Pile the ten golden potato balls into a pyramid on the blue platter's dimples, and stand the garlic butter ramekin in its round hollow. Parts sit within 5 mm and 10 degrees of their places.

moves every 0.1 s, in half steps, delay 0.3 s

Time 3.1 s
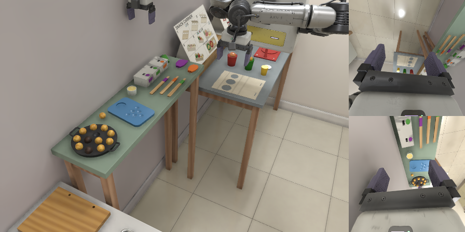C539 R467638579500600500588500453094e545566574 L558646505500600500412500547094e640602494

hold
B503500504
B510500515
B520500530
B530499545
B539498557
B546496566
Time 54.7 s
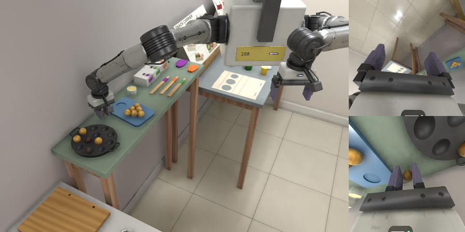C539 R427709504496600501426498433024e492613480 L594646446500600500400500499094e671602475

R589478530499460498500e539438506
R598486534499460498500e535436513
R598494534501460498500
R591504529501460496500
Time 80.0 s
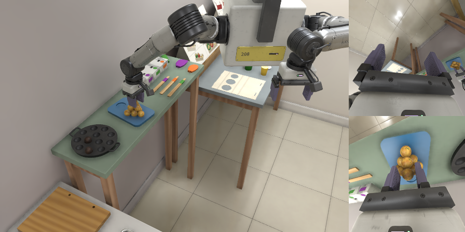C539 R463699510500600500441500419037e515598477 L594646446500600500400500499094e671602475

R490478546500498500500
R484490571e445484527
R480500586500496500500
R478512593500496500500
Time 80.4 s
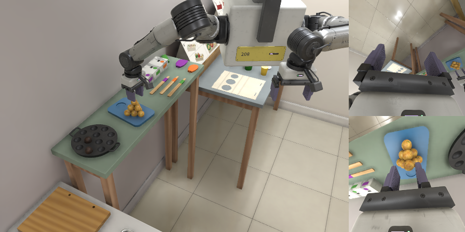C539 R462692515500600500442500419048e514594479 L594646446500600500400500499094e671602475

R479522593500496500500
R478532589500496500500
R479538584500496500500
R482540573502496499500
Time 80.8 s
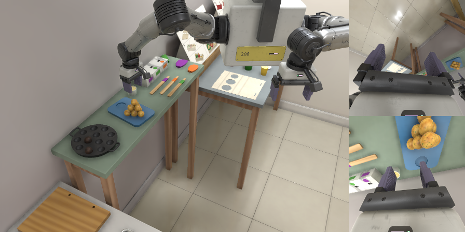C539 R457694533500600500444500417057e497594487 L594646446500600500400500499094e671602475

R487538559e432528541
R492532539500498500500e453520531
R496522524
R498510509
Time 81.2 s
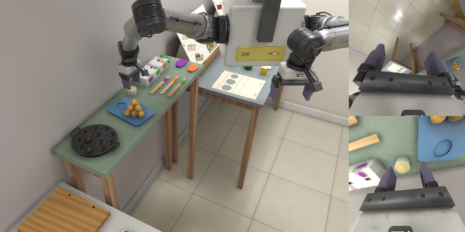C539 R454703549501600500446500416057e480600495 L594646446500600500400500499094e671602475

R499502502
hold
hold
hold
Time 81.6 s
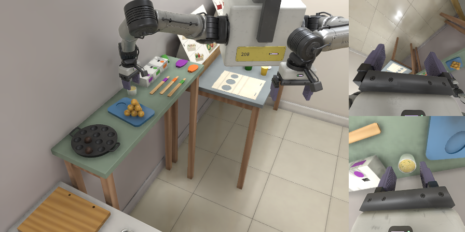C539 R453705552501600500447500416057e476603498 L594646446500600500400500499094e671602475

R498514499501498502500
R496528501
R497532503
R498528501500500500497
R500520500
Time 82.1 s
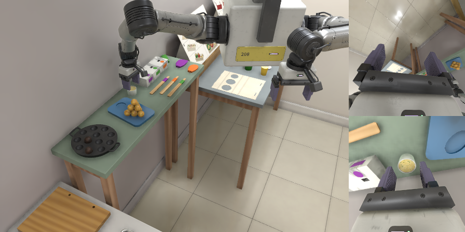C539 R453707552500600500447500415057e474604499 L594646446500600500400500499094e671602475

R500514500
R500506500500500500496
R500502500500500500497
hold
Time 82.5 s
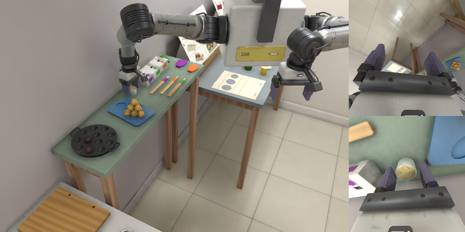C539 R452713552500600500447500415057e472607500 L594646446500600500400500499094e671602475

R500500500500500500497
hold
R500500500500500500497
hold
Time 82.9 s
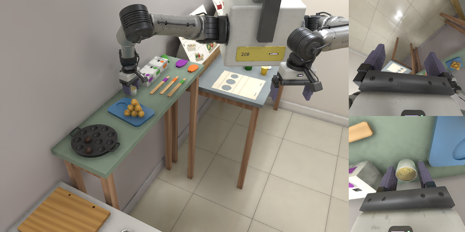C539 R452713552500600500447500415051e471607500 L594646446500600500400500499094e671602475

R500500500500500500497
hold
hold
R500492500
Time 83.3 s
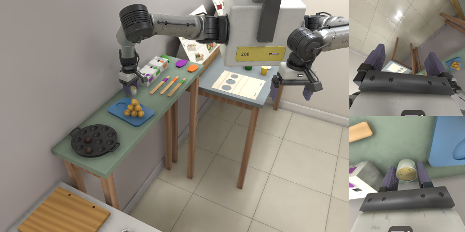C539 R452713552500600500447500415044e471607500 L594646446500600500400500499094e671602475

R500482500
R500470500
R499464496
R491468475
R483476451
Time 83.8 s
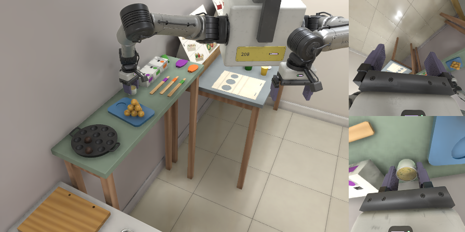C539 R452711552500600500447500415044e473605499 L594646446500600500400500499094e671602475

R475486422
R469494407
R470502411
R475508424
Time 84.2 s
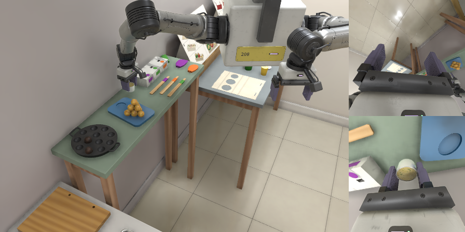C539 R450705545500600500447500415044e481601494 L594646446500600500400500499094e671602475

R483512446
R489512466e506506492
hold
R497502497
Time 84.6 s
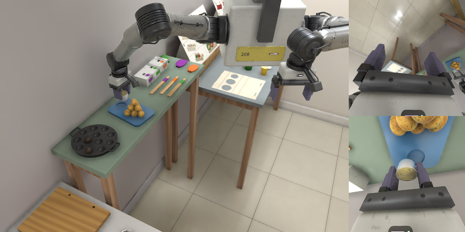C539 R444706528500600500447500415044e488604487 L594646446500600500400500499094e671602475

hold
hold
hold
R499506502
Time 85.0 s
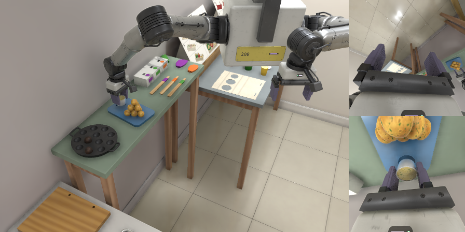C539 R443707525500600500447500415044e488604487 L594646446500600500400500499094e671602475

R499514502
R499518502
R500518500
R499514498
R500508500500502500512
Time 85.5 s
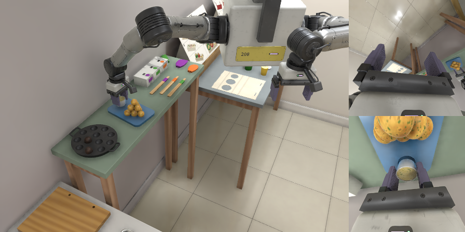C539 R443710525500600500447500415044e487606487 L594646446500600500400500499094e671602475

R500504500
hold
hold
hold
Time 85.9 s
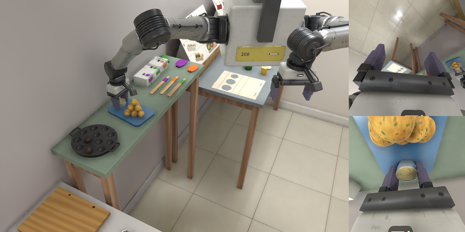C539 R443712525500600500446500416044e486607487 L594646446500600500400500499094e671602475

hold
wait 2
R500488500
R500474500
R500454500
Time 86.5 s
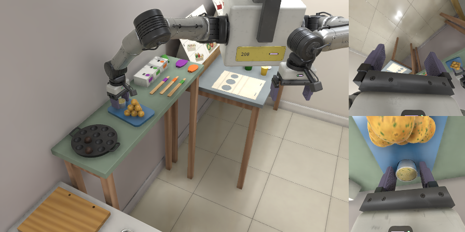C539 R443712525500600500446500416056e486607487 L594646446500600500400500499094e671602475

R500438500500500500538
R501436498
R505440497e533464499
R518434489e546458496
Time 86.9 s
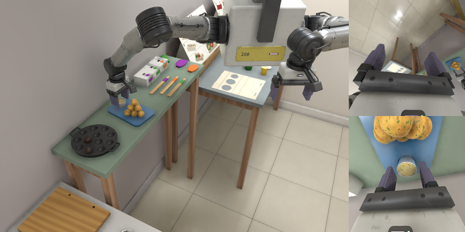C539 R443705525500600500446500416056e490602486 L594646446500600500400500499094e671602475

R530428481e564456491
R548434470
R561448465
R563466464
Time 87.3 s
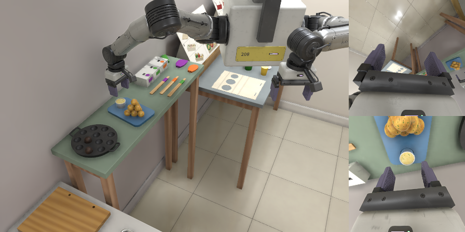C539 R445690524500600500446500416072e500593485 L594646446500600500400500499094e671602475

R556480468
R541492476
R525496485
R512498492
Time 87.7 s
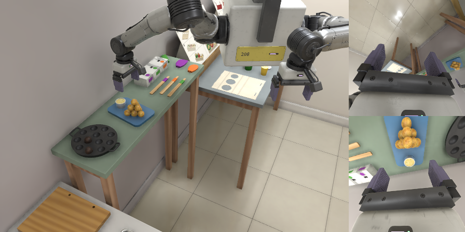C539 R458681517499600500446500416094e518589482 L594646446500600500400500499094e671602475

hold
hold
hold
hold
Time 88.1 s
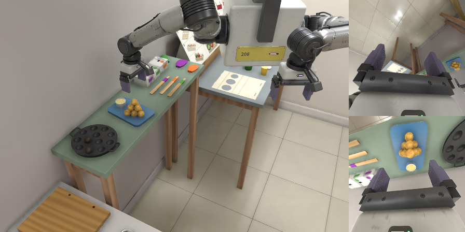C539 R462680514500600500446500416094e522588481 L594646446500600500400500499094e671602475

hold
hold
hold
hold
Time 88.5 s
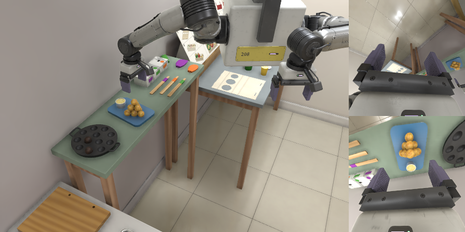C539 R462680514500600500446500416094e522588481 L594646446500600500400500499094e671602475

hold
hold
hold
hold
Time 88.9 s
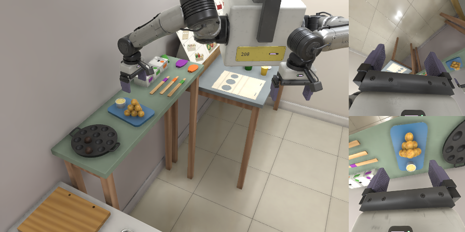C539 R462680514500600500446500416094e522588481 L594646446500600500400500499094e671602475

done
